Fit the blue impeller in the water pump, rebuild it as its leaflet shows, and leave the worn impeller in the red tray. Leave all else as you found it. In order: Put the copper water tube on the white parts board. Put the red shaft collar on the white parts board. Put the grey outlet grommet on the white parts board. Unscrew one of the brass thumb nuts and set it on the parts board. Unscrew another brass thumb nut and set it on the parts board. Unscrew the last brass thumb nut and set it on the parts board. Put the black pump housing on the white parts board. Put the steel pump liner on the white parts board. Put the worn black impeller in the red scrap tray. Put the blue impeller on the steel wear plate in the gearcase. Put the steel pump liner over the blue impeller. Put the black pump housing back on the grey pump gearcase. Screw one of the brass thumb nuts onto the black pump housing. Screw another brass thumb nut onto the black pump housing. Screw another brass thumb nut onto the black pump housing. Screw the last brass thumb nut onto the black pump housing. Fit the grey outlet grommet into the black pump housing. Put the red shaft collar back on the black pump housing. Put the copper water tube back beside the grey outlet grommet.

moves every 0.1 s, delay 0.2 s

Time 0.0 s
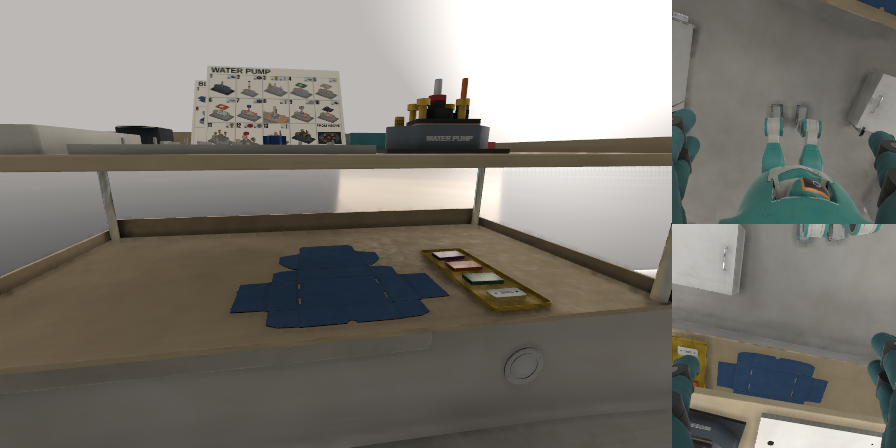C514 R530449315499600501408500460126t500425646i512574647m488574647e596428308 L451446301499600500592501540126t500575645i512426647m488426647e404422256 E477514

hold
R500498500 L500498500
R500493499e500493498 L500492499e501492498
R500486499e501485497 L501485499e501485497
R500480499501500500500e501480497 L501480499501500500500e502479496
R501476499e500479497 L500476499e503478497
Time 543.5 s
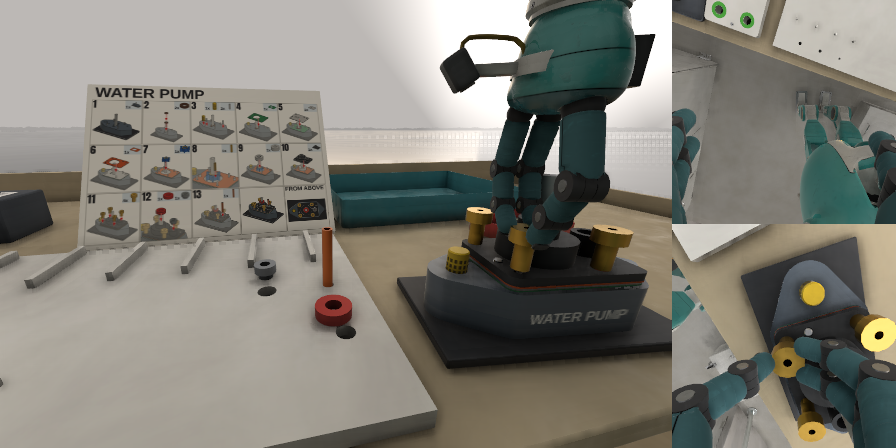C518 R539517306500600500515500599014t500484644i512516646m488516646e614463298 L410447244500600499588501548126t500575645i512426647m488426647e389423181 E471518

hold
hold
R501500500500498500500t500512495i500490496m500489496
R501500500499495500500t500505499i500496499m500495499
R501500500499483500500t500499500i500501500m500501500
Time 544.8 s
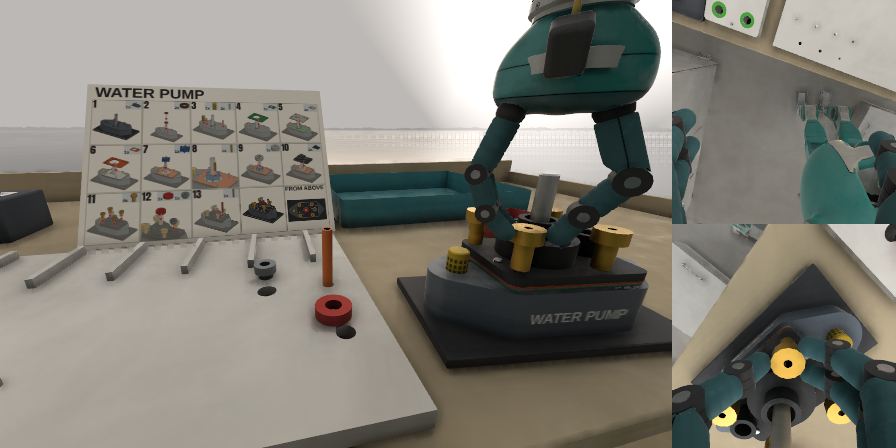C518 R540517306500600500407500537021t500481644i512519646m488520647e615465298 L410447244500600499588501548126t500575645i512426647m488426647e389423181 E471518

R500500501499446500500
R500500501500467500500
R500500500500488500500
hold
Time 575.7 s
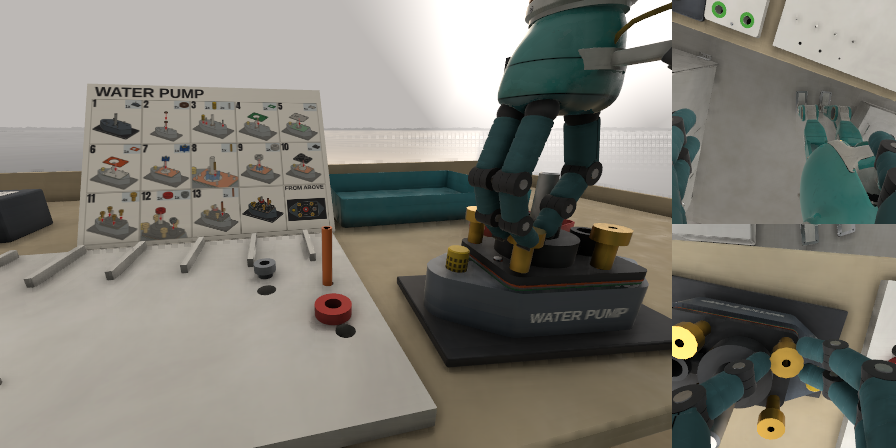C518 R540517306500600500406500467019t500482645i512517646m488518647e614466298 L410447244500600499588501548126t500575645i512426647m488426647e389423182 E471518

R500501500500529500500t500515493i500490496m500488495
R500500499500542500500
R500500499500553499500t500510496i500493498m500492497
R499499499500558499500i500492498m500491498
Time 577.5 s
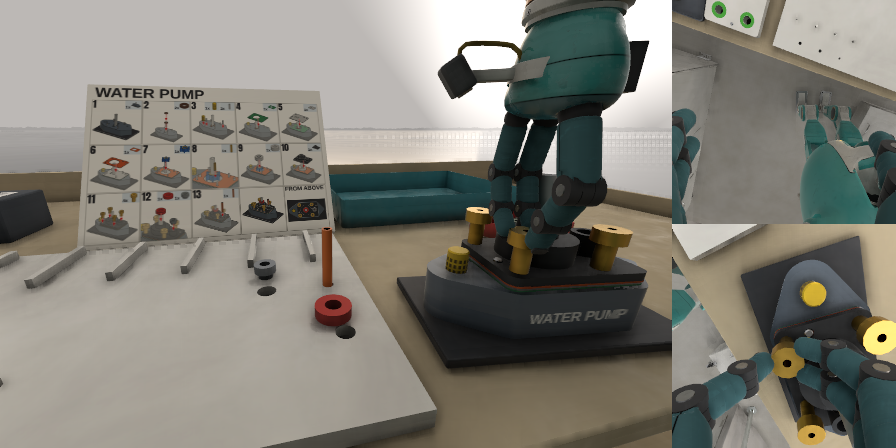C518 R539518306500600500514500599016t500484645i512516646m488517646e614464299 L410447244500600499588501548126t500575645i512426647m488426647e389423182 E471518

R501500500500469500500t500498500i500502500m500502500
R501500500500455501500
R501500500499446501500
R501500501499443500500
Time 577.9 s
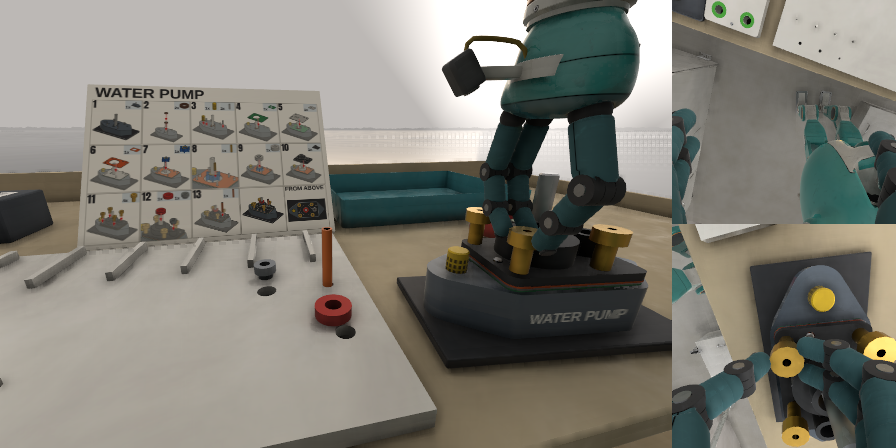C518 R539518306500600500489500599021t500481645i512518646m488519646e614464298 L410447244500600499588501548126t500575645i512426647m488426647e389423182 E471518

R500500501500442500500
R500500501500441500500
R500500501499441500500
R500500501499442500500
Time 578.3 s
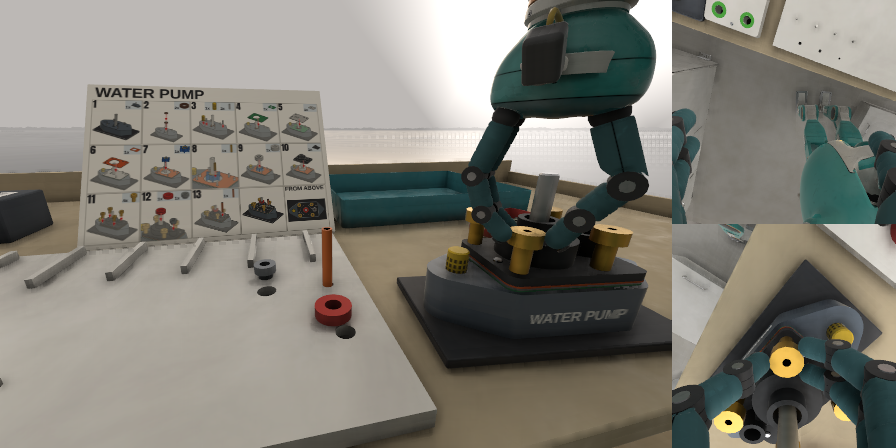C518 R540518306500600500412500547021t500481645i512519646m488519646e614465298 L410447244500600499588501548126t500575645i512426647m488426647e389423182 E471518

R500500501500446501500t500499500
R500500501500466501500i500501500
R500500500500488500500
hold
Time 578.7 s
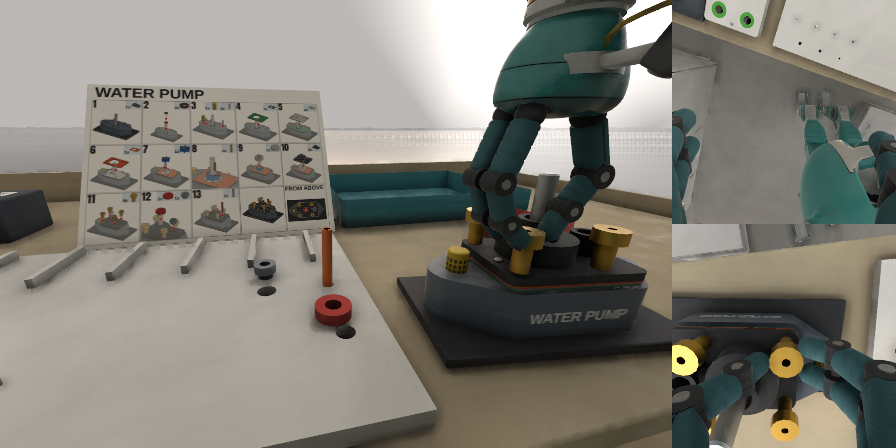C518 R540518307500600500405500469022t500480645i512519646m488519646e614467298 L410447244500600499588501548126t500575645i512426647m488426647e389423182 E471518

Rm500501500
Rt500503500i500497500m500497500
R501500500500501500500t500504500m500496500
R501500500500502500500i500497500m500496500
R500500500500503500500i500499500m500499500
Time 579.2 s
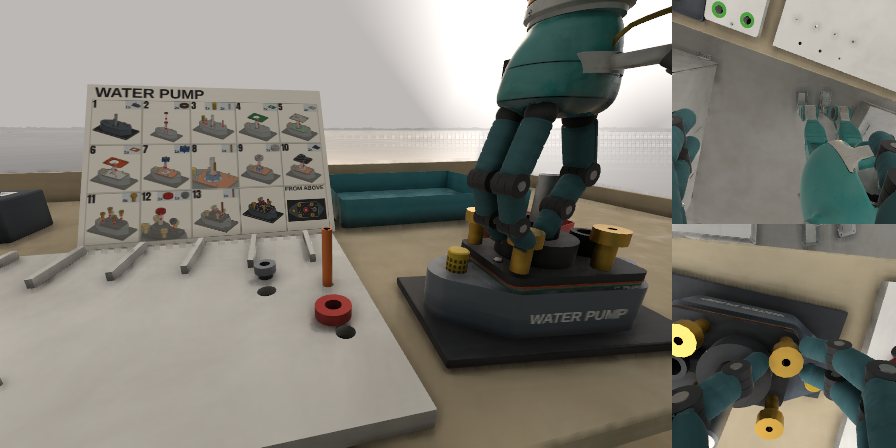C518 R540518307500600500407500464022t500480645i512519646m488519646e614467299 L410447244500600499588501548126t500575645i512426647m488426647e389423182 E471518

R500500500500506500500t500508497i500494498m500494498
R500500499500516500500t500514494i500489496m500489496
R500500499500529499500t500515493i500488495m500488495
R500500499500543499500t500513495i500489497m500489497e500494500
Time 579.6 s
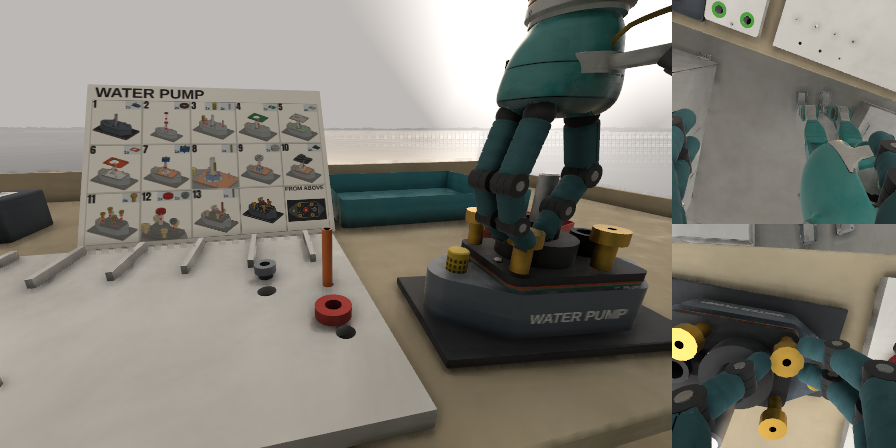C518 R540518307500600500405500470018t500482645i512518646m488517647e614467298 L410447244500600499588501548126t500575645i512426647m488426647e389423182 E471518

R500500499501553500500t500510496i500491497m500492497
R500500498501557500500t500511496m500491497
R500500499500558500500t500513495i500489497m500490497
R499500499500558500500t500515494i500488496m500489496
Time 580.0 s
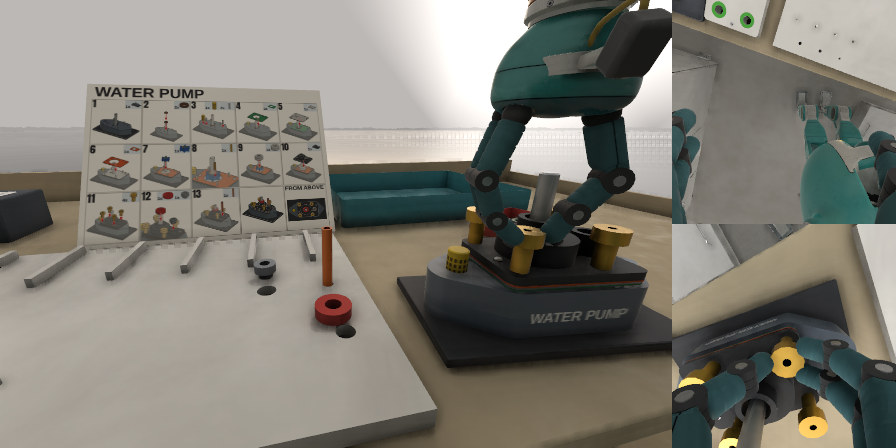C518 R540518306500600500405500530016t500483645i512517646m488516646e614465298 L410447244500600499588501548126t500575645i512426647m488426647e389423182 E471518

R499500499500559499500i500487496m500488496
R499500499500559499500
R499500500501555500500
R499500500501534500500
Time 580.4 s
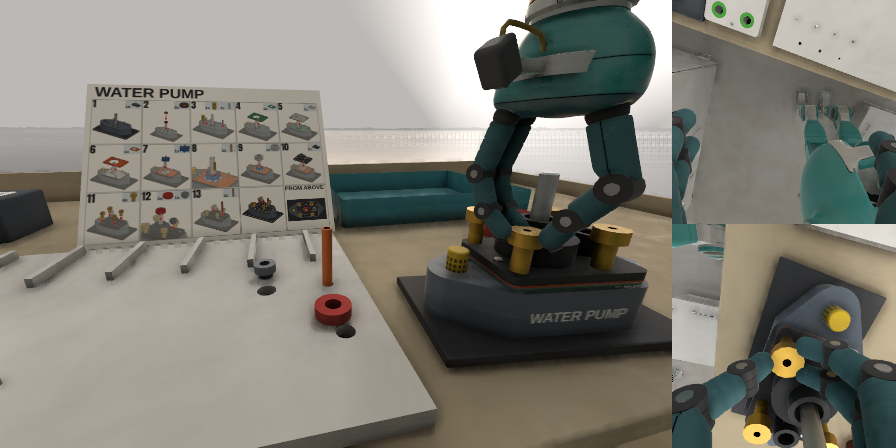C518 R539518306500600500473501596016t500484645i512517646m488516646e614464298 L410447244500600499588501548126t500575645i512426647m488426647e389423182 E471518

hold
R500500500
R500500500500500500500
Rt500512496i500491497m500491497
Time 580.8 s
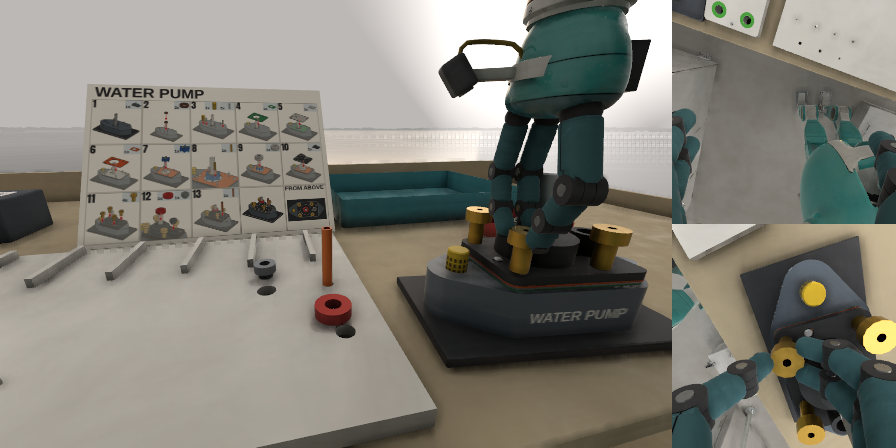C518 R539518306500600500514500599016t500484645i512517646m488516646e614464298 L410447244500600499588501548126t500575645i512426647m488426647e389423182 E471518

Rt500504499i500497499m500497499
R500500500499496500500t500499500i500501500m500501500
R500500500499483500500t500498500i500502500m500502500
R501500500500469500500t500498500i500502500m500502500
R501500500500455500500
R501500500499446500500i500501500m500501500
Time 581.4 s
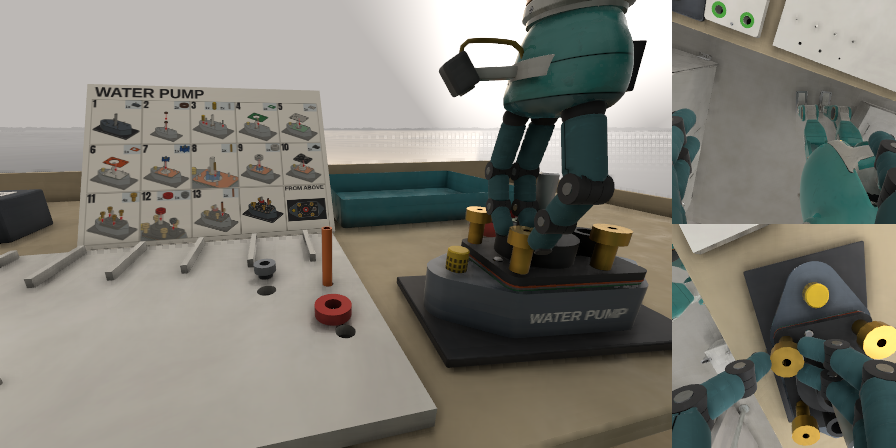C518 R539517306500600500503500600019t500482645i512519646m488517647e614464298 L410447244500600499588501548126t500575645i512426647m488426647e389423182 E471518

R501500500499443501500i500499500
R500500501499442501500i500499500
R500500501500442500500
R500500501500442500500
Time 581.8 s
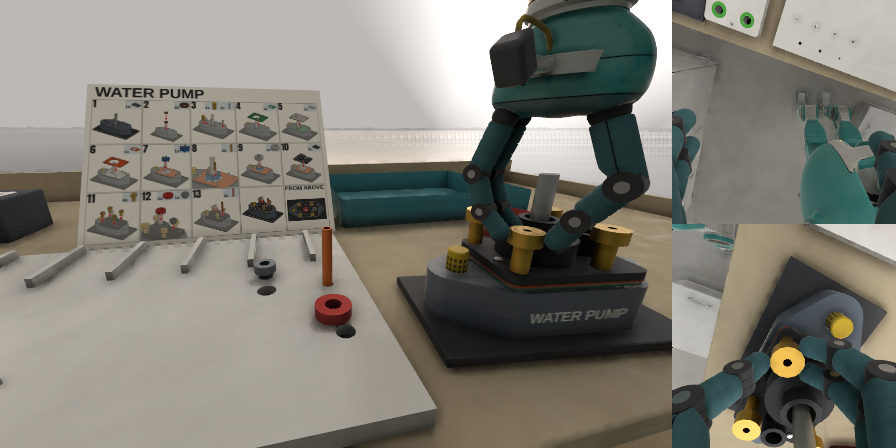C518 R540517306500600500425500566022t500480645i512520646m488519647e614465298 L410447244500600499588501548126t500575645i512426647m488426647e389423182 E471518

R500500501499441500500e501500500
R500500501499445500500
R500500501500466501500i500501500m500501500
R500501500500488500500
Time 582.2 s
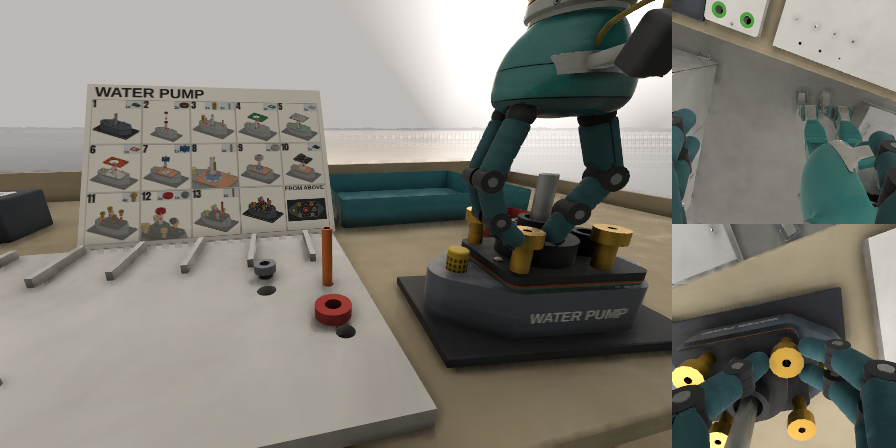C518 R540518306500600500400500495021t500480645i512519646m488519647e614466298 L410447244500600499588501548126t500575645i512426647m488426647e389423182 E471518

hold
Rt500499500
Rt500504500i500496500m500495500
R500500500500502500500t500504500
